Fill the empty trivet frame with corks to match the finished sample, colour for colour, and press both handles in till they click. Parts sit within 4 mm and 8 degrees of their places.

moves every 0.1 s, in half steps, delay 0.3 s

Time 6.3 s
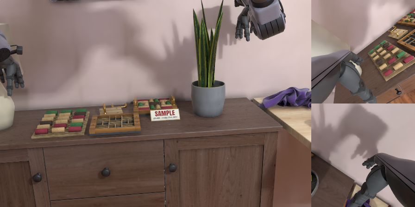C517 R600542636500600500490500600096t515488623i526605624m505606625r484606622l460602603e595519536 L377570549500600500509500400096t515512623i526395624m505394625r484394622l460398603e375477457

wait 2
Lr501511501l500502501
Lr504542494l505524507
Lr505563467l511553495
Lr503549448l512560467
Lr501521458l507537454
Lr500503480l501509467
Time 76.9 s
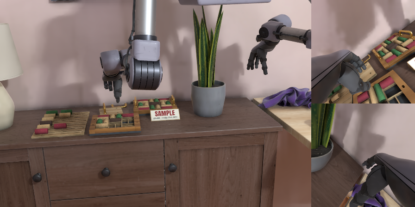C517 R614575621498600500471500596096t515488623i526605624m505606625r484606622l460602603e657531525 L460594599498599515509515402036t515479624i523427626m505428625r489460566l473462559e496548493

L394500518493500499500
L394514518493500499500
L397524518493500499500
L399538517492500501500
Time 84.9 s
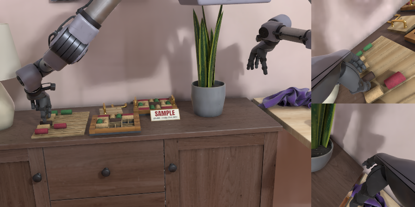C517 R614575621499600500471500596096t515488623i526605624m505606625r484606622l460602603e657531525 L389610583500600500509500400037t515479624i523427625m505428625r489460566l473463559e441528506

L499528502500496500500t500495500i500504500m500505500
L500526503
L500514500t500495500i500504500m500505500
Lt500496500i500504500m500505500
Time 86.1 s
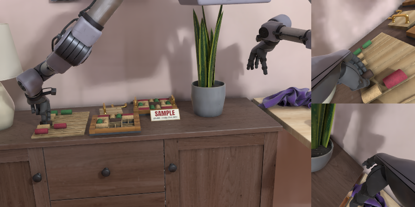C517 R614575621499600500471500596096t515488623i526605624m505606625r484606622l460602603e657531525 L389614584500600500511500401020t515472625i522437625m505437626r489460566l473463559e443530510

L500492500t501487496i500505498
L503472500i500506498m500508498r500500497l500500497
L510450498m500508497r500500497l500500498
L534434494503500503500l500500498
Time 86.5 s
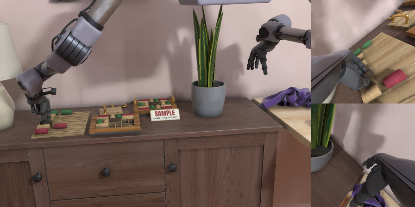C517 R614575621499600500471500596096t515488623i526605624m505606625r484606622l460602603e657531525 L389614583500600500511500401017t515469624i522436625m505438626r489460564l473463557e443530510

L565434491508502506500m500507497r500500497l500499498
L590448489510502506500
L604460488513502506500r500499497l500499498
L604474488513502506500
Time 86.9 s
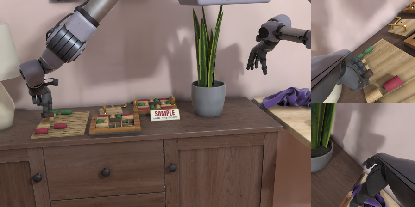C517 R613575621498600500471500596096t515488623i526605624m505606625r484606622l460602603e657531525 L393603583498600501511501401016t515469624i522437625m505438626r489460561l473463554e441526501

L607484488512502505500
L610494487512502505500r500499499l500499499
L610502487510502506500
L608510486510502506500
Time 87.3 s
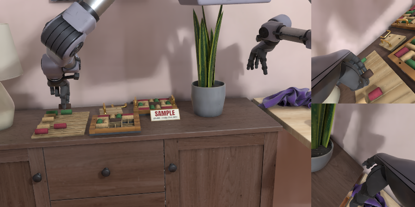C517 R614575621499600500471500596096t515488623i526605624m505606625r484606622l460602603e657531525 L413596581492599509509510401016t515469624i522437625m505438626r488459557l473461552e443520483

L605516486510502506500r500499499l500499499
L605526486510502506500
L600534490510502506500
L594546490510502506500
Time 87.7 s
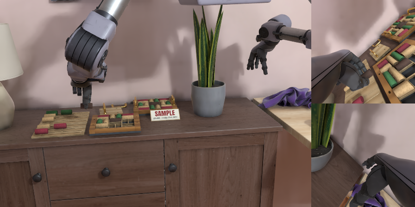C517 R614575621499600500471500596096t515488623i526605624m505606625r484606622l460602603e657531525 L439597579487598518507519402016t515469624i522437625m505438626r488458556l472460551e467531472

L581554490509502505500
L555554494506502502500
L527544496
L504524498
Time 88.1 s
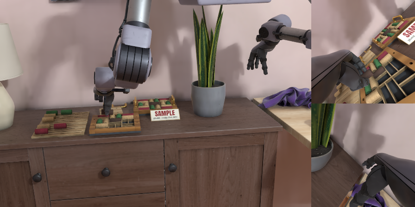C517 R614575621499600500471500596096t515488623i526605624m505606625r484606622l460602603e657531525 L458605577483595524505526403016t515469624i522437625m505438626r488457556l472460551e496538472

hold
hold
L500500500500500500500
Lt500491498i500504499m500506498
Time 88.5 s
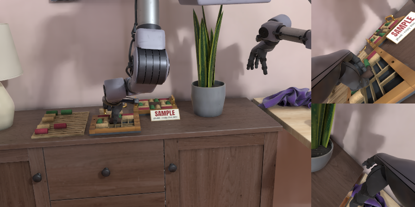C517 R614575621499600500471500596096t515488623i526605624m505606625r484606622l460602603e657531525 L461611577482595526504527404016t515469624i522437625m505438626r488457556l472460551e500540474

L503500500500504500500t500497499i500501499m500502499
L504500498500506497500t500501500i500499500m500499500
L501502498501506490500
L497504500503502481500i500499500m500499500
L494504501502500478500t501501500i500499500m500499500
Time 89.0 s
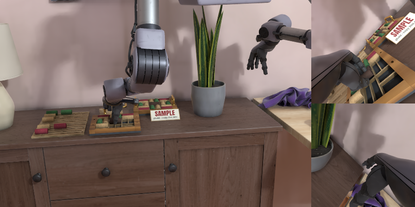C517 R614575621499600500471500596096t515488623i526605624m505606625r484606622l460602603e657531525 L462611577483595526503527404018t515470624i522437625m505438626r488457556l472460551e500540474

L496504499501500483500t501503500i500497500m500497500
L497504500501500490500t500508500i501493500m500492499r500501503l500501502
L500498500t500511500i501493500m500492499r500502506l500501504
L499478502t500512501r500503507l500501504
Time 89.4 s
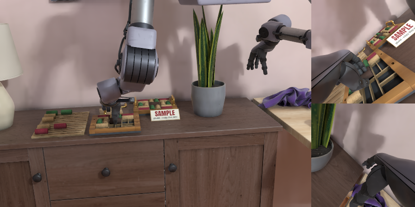C517 R614575621499600500471500596096t515488623i526605624m505606625r484606622l460602603e657531525 L461611577495596528505528404021t515470624i522435625m505435626r488457556l472460551e492538472

L491454505498500499500t500510500m500498500r500501506l500501505
L468438523496500499500t500502500r500500504l500501504
L445436540493498499500t500497500l500501504
L430446556490498499500
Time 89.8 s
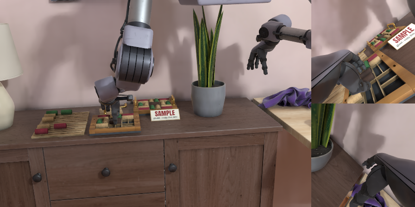C517 R614575621499600500471500596096t515488623i526605624m505606625r484606622l460602603e657531525 L461609577497596527506528404038t515481624i523428625m505428625r489460562l473461555e490538472

L423462561487498500500r500500501
L419476563487498500500
L417486561490498499500
L416494563490498499500
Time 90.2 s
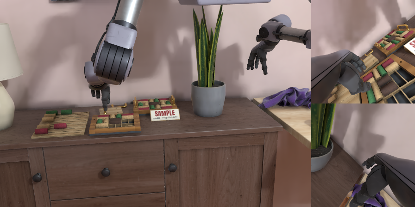C517 R614575621499600500471500596096t515488623i526605624m505606625r484606622l460602603e657531525 L447596587498598520507520402037t515480624i523428625m505427625r489460565l473462559e472537478

L416500563490498499500
L415508564490498499500
L416516563490498499500
L420524561489498501500
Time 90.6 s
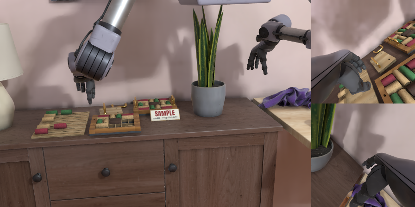C517 R614575621499600500471500596096t515488623i526605624m505606625r484606622l460602603e657531525 L432595597499599514508514401037t515479624i523428625m505427625r489460566l473462559e462537489

L422532559489498501500
L426544558489498501500
L435550550492498501500
L455548535494498501500
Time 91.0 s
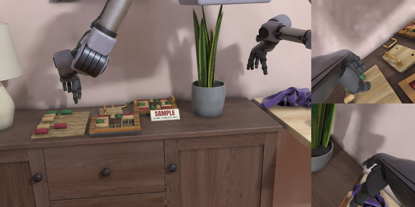C517 R614575621499600500471500596096t515488623i526605624m505606625r484606622l460602603e657531524 L413600611500600505509505401037t515479624i523428625m505427625r489460566l473462559e455540516

L471538522496498502500
L485522508
hold
hold
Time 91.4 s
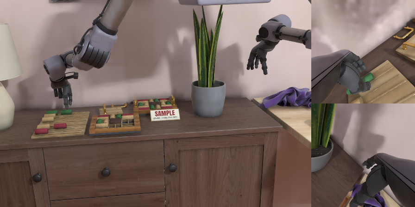C517 R614575621499600500471500596096t515488623i526605624m505606625r484606622l460602603e657531524 L403608618501600501510501401037t515479624i523428625m505427625r489460566l473462559e453537533

hold
L500518500t500499500m500501500
L500532500500502500500t500496500i500504500m500504500
L500528500t500496500m500504500
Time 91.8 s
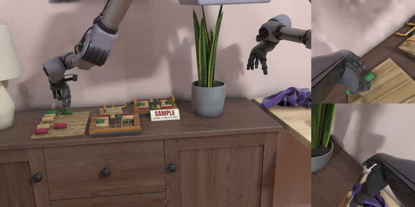C517 R614575621499600500471500596096t515488623i526605624m505606625r484606622l460602603e657531525 L401610619500600500511500401037t515479624i523428625m505427625r489460566l473462559e454537538

L499514502t500496500i500504500m500504500
Lt500496500i500504500m500504500
Lt500496500i500504500m500504500
Lt500496500i500504500m500504500
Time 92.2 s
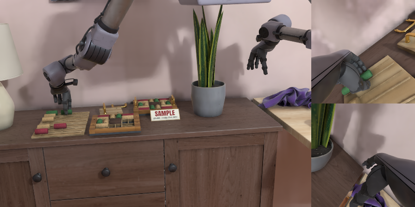C517 R614575621499600500471500596096t515488623i526605624m505606625r484606622l460602603e657531525 L401615619500600500510500400030t515476624i522431625m505431625r489460566l473462559e454536541

L498500499t500496500i500504500m500505500
Lt499496500i500504500m500505500
Lt499500500i500499500m500501500
Lt500496499i500501500m500501499r500500499
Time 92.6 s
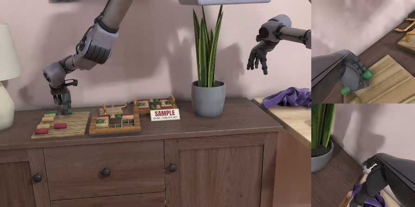C517 R614575621499600500471500596096t515488623i526605624m505606625r484606622l460602603e657531525 L401615619500600500510500400020t516471624i522436625m505436625r489460566l473462559e454536542

Lt501491497i500503499m500503498r500500497l500500498
L500498500t501488497i500505499m500505498
L501492498t501490497r500500497l500500497
L507472495500504500500t501490497i500506498m500506498r500500497
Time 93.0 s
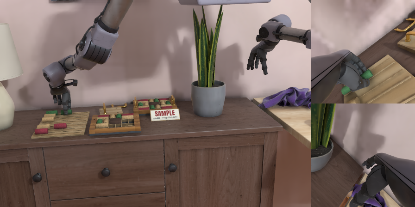C517 R614575621499600500471500596096t515488623i526605624m505606625r484606622l460602603e657531525 L401615619500600500510500400019t515471624i522436625m505437625r489460565l473462559e454536542

L513454487499510502500l500500498
L525456476500520503500r500500497l500500498
L535468467500530503500l500500498
L542478462500538503500r500499497l500499498
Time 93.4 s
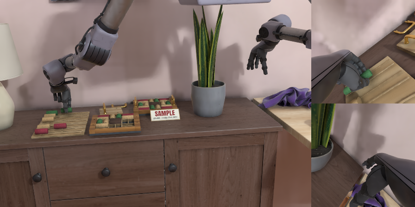C517 R614575621499600500471500596096t515488623i526605624m505606625r484606622l460602603e657531525 L402609618499600500507500400017t515469624i522437625m505438625r489460561l473462556e453537536

L542484462500540503500
L543488461500538503500r500499498l500499498
L546492458499538502500
L548494455499540502500
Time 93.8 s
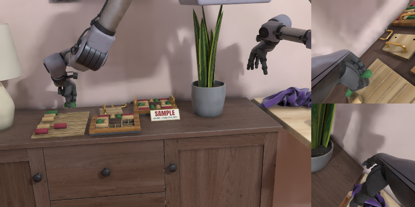C517 R614575621499600500471500596096t515488623i526605624m505606625r484606622l460602603e657531525 L410604611496600501483500402017t515470624i522437625m505438625r488459558l473461553e452538524

L547494456500540503500r500499499l500499499
L550494453500538503500
L554498451500538503500
L555500450500540503500
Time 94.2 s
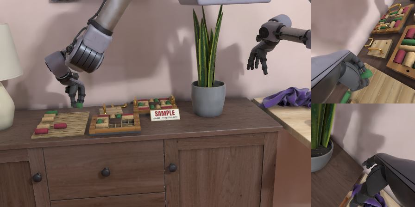C517 R614575621499600500471500596096t515488623i526605624m505606625r484606622l460602603e657531525 L419603603494600501460499408017t515470624i522437625m505438625r488458557l472461552e451537516

L554500451500540503500
L552502450499538504500
L552504450497538503500
L552506450499538502500
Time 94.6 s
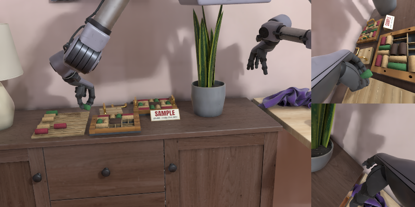C517 R614575621499600500471500596096t515488623i526605624m505606625r484606622l460602603e657531525 L430602594491600504436497423017t515470624i522437625m505438625r488457556l472460551e450535505

L550506453500538503500
L548508455500538503500
L550508456499540504500
L546510458499538504500
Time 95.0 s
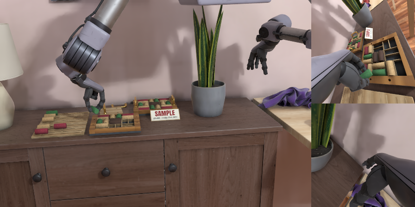C517 R614575621499600500471500596096t515488623i526605624m505606625r484606622l460602603e657531525 L442603582489599506416494446017t515470624i522437625m505438625r488457556l472460551e452534496

L543514458497538503500
L547520456499538502500
L546524458500534503500
L534530469500524503500
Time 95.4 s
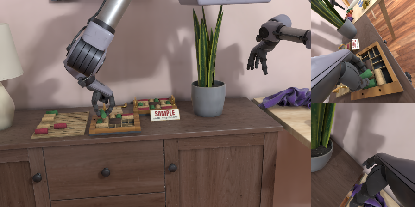C517 R614575621499600500471500596096t515488623i526605624m505606625r484606622l460602603e657531525 L450604575488599509406491468017t515470624i522437625m505438625r488457556l472460551e456535492

L518532484499514502500
L505522497
hold
hold
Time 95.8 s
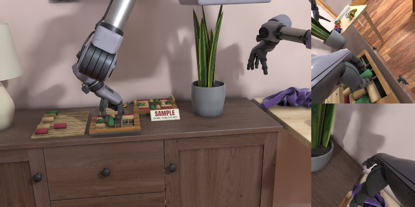C517 R614575621499600500471500596096t515488623i526605624m505606625r484606622l460602603e657531525 L459611567488599511401490489017t515470624i522437625m505438625r488457556l472460551e465539490

hold
L501500496497502500500t500492498i500504499m500504498
L499502492t500497500i500501500m500501500
L499504494490500499500t500501500i500499500m500499500
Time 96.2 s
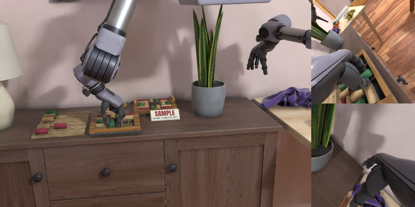C517 R614575621499600500471500596096t515488623i526605624m505606625r484606622l460602603e657531525 L459612567488599511401490490017t516469624i522437625m505438625r488457556l472460551e466540490

L498504499486500498500
L500502503486500498500t501501500i500499500m500499500
L500502503487500500500i500499500
L500500503490500499500t500503500i500497500m500497500
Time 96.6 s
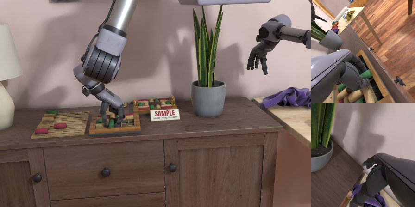C517 R614575621499600500471500596096t515488623i526605624m505606625r484606622l460602603e657531525 L459612566489599506401489491020t515471624i522436625m505436625r488457556l472460551e466540491

L499494502t500506500i501493500m500490500r500501503l500501502
L494470501500496500500t500506500m500489500r500502506l500501504
L486446501500490500500t500504500m500494500r500503507l500501504
L464434506503470500500i500498500m500499500r500501506l500501505
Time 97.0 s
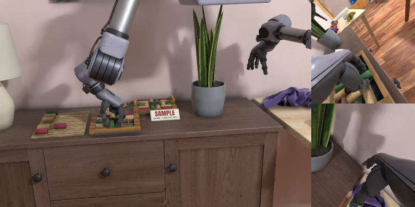C517 R614575621499600500471500596096t515488623i526605624m505606625r484606622l460602603e657531525 L459612566490599499401490492024t516473624i522434625m505435625r488457556l472460551e468543496

L444438511504448498500m500501500r500500504l500501504
L431450510504434495500m500501500l500501503
L427464512505428494500
L423480514507428495500r500500501
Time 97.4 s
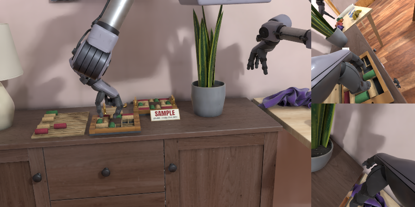C517 R614575621499600500471500596096t515488623i526605624m505606625r484606622l460602603e657531525 L454602567489599498403489477036t516478624i523428625m505427625r489460564l473462557e459537492

L418490514505428497500
L413502516505428497500
L413510516505428497500
L413522513505426497500
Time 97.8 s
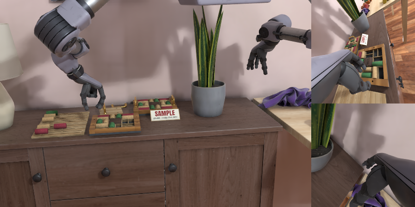C517 R614575621498600500471500596096t515488623i526605624m505606625r484606622l460602603e658531525 L439595569494600497426493433036t516478624i523428625m505427625r489460566l473462559e439516484

L413532513506428499500
L416546513506430499500
L423554514506438499500
L440552510503454500500
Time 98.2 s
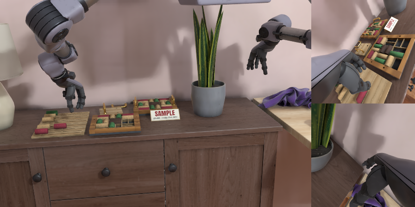C517 R614575621499600500471500596096t515488623i526605624m505606625r484606622l460602603e657531525 L422598572498600497468497405036t516478624i523428625m505427625r489460566l473462559e435510483

L458544507502470501500
L480526502502484501500
hold
L498502499
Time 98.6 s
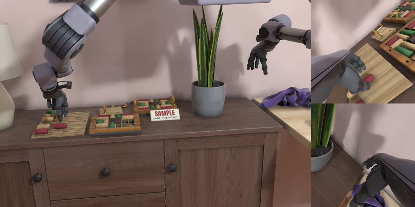C517 R614575621499600500471500596096t515488623i526605624m505606625r484606622l460602603e657531525 L408607574501600499506499400036t516478624i523428625m505427625r489460566l473462559e443522487

hold
L499502502t499499500i500501500m500501500
L497516500t499496500i500504500m500505500
L497530500
L500528500500498500500t500496500i500504500m500505500
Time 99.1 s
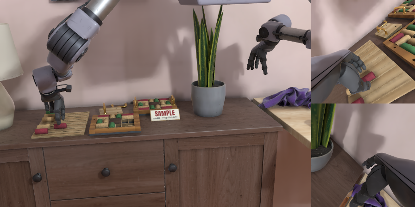C517 R614575621499600500471500596096t515488623i526605624m505606625r484606622l460602603e657531525 L406610574500600500510500401036t516478624i523428625m505427625r489460566l473462559e445525488

L500516500t500496500i500504500m500505500
Li500504500m500505500
Lt500496500i500504500m500505500
Lt500496500i500504500m500505500
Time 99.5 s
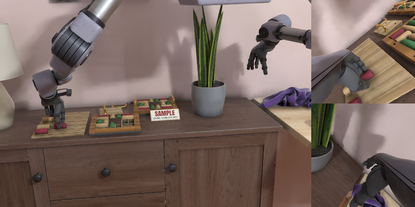C517 R614575621499600500471500596096t515488623i526605624m505606625r484606622l460602603e657531525 L406614575500600500511500401027t515474624i522432625m505432625r489460566l473462559e447528491

Lt500501500i500504500m500501500
Li500505500m500499500
Lt501495499i500501500m500502499
Lt501489497i500501499m500505498r500500498l500500499
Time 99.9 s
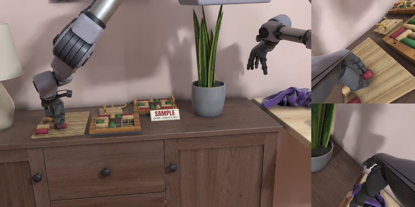C517 R614575621499600500471500596096t515488623i526605624m505606625r484606622l460602603e657531525 L406615575500600500511500401019t515471625i522437625m505438626r489460566l473462559e448529491

Lt502485496i500503498m500507497r500500497l500500497
L500498500t501488497i500505498m500506498r500500497
L500492500r500500497l500500498
L504472498r500500497l500500498
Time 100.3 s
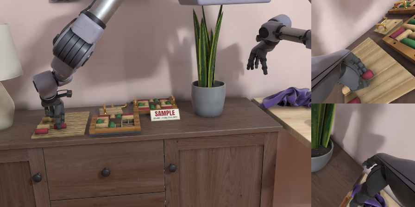C517 R614575621499600500471500596096t515488623i526605624m505606625r484606622l460602603e657531525 L406615574500600500511500401018t515471624i522437626m505438625r489460566l473462559e448529491

L515452494r500500497l500500498
L543444486503500497500
L572450479508502494500r500499497l500499498
L597464472509502492500
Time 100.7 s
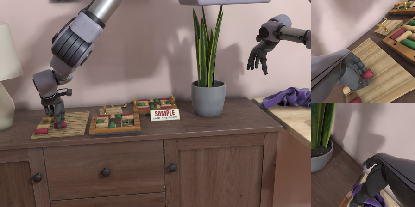C517 R614575621499600500471500596096t515488623i526605624m505606625r484606622l460602603e657531525 L406612574500600500511500401017t515470624i522437625m505438625r489460561l473462556e447527490

L604482469508502491500
L604500472509502489500r500499498l500499498
L604512472509502489500
L601526470508500491500
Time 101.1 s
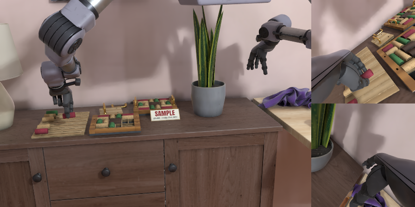C517 R614575621498600500471500596096t515488623i526605624m505606625r484606622l460602603e657531525 L419602571502600504510503401017t515470624i522437625m505438625r488459558l473462553e444517477

L588534472506500492500
L562540482
L530536492
L508522499
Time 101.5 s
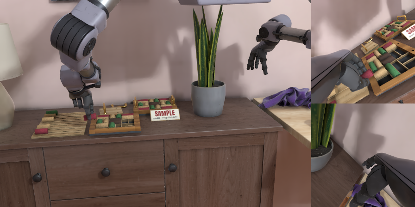C517 R614575621499600500471500596096t515488623i526605624m505606625r484606622l460602603e657531525 L440604565509599509510508401017t515470624i522437625m505438625r488458556l472461551e457520468

hold
hold
L500500500
Lt500492498i500504499m500505498r500499500l500499500
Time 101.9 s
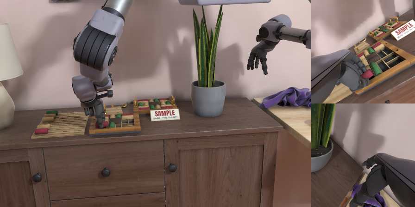C517 R614575621499600500471500596096t515488623i526605624m505606625r484606622l460602603e657531525 L449611563510599511510510401017t515470624i522437625m505438625r488458556l472461551e468526466

L496500499502502501500t500497500i500501500m500502500r500499500
L490500499500502503500t500501500i500499500m500499500r500501500l500501500
L493502499499502510500r500501500l500501500
L500504500498500514500t500501500i500499500m500499500
L506504499500500516500t500501500i500499500m500499500
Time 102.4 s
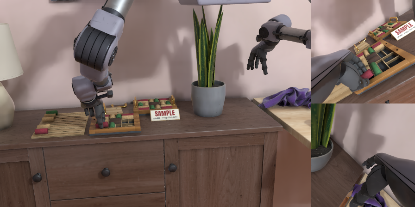C517 R614575621499600500471500596096t515488623i526605624m505606625r484606622l460602603e657531525 L449611563511599511510510401018t515470624i522437625m505438625r488457556l472460551e467526466

L504504498500500513500t500503500i500497500m500497500
L504502498t500508500i501493500m500492500r500501503l500501502
L500498500t500511500i501493500m500492500r500501505l500501505
L492480501t500511500i501494500r500501507l500501506
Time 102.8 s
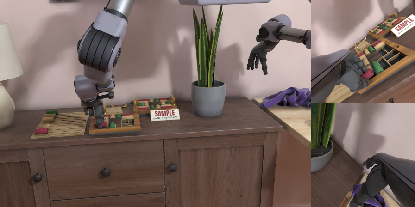C517 R614575621499600500471500596096t515488623i526605624m505606625r484606622l460602603e657531525 L448611563502599511508510401020t515471624i522436625m505436626r488458556l472461551e471528466

L479462503499500502500t500505500i500495500m500496499r500501506l500501505
L447460510497500500500t500499500i500499500m500499499r500501504l500500503
L418474517496500499500t500497500r500500502l500500502
L398484522494500501500r500500501
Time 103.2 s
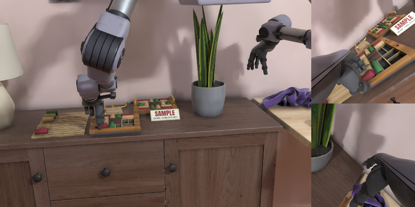C517 R614575621499600500471500596096t515488623i526605624m505606625r484606622l460602603e657531525 L447608563499599510508510401039t515482624i523428625m505428626r489460562l473462557e469526465

L397492521494500501500r500500501
L398500519494498501500
L397504521494498501500
L397508521494500501500
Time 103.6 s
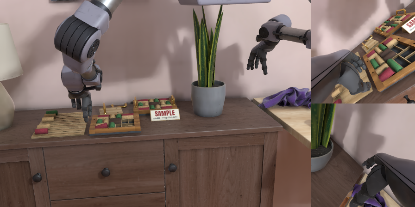C517 R614575621498600500471500596096t515488623i526605624m505606625r484606622l460602603e657531525 L430603566499600507508507401037t515479624i523427625m505427625r489460565l473462559e450517471

L395512519494500501500
L398518519
L409522518494500501500
L432524513
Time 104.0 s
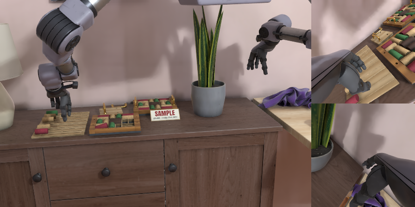C517 R614575621499600500471500596096t515488623i526605624m505606625r484606622l460602603e657531525 L412604569500600503508503400037t515479624i523428625m505427625r489460566l473462559e442516479

L457518508
L479512503
hold
hold
